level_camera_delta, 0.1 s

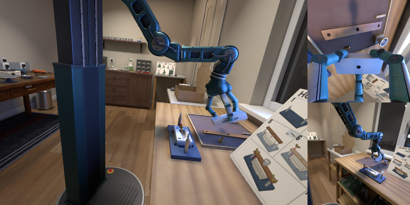R 318 194 556, 37 88 -30, 65 -48 -59, 69, tips 0 -40 152, 34 20 152, -42 24 153. Base. Camera 309, 3 29 96, 100 -9 0

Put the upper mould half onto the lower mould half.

R482497479507527499485t500504499i493496498m514492497 B500500500
